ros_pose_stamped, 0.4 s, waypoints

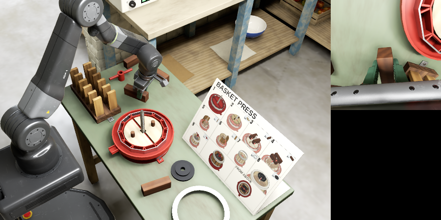R 551 76 89, -9 19 -98, -90 -44 0, 29. Base. Camera -5 -865 1210, 39 54 -75, 82 -58 1
pose: {position: {x: 0.5510, y: 0.0756, z: 0.0890}, orientation: {x: -0.844, y: 0.526, z: 0.089, w: 0.056}}
gripper: {position: 0.0293}
base: {forward: 0.0000, left: 0.0000, turn_left: 0.000}

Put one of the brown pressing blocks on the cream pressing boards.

pose: {position: {x: 0.5339, y: 0.0400, z: 0.1188}, orientation: {x: -0.959, y: 0.263, z: 0.102, w: 0.029}}
gripper: {position: 0.0003}
base: {forward: -0.0001, left: 0.0000, turn_left: 0.000}
